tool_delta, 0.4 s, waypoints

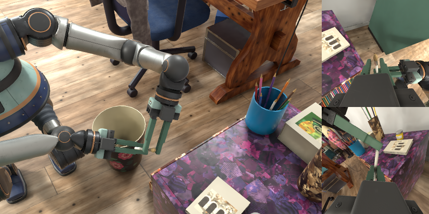R -51 725 474, 92 38 10, -13 53 -84, 7. L -25 670 440, -27 80 -53, -92 -38 -10, 25. Camera 845, 0 75 66, 100 0 0

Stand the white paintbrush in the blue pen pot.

R499500500500500500493 L500500500500501501475
